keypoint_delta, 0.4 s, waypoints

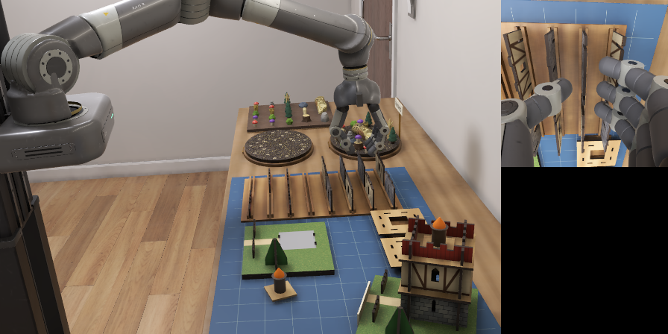R 241 509 1367, 6 100 -1, 100 -6 -5, 28, tips 0 -27 176, 30 24 178, 0 25 178, -30 25 178. Base. Camera 624, -3 37 93, 100 8 0

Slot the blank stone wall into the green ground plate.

R502512504506500498497500502t500500500i500500500m500499500r500500500 B500500501
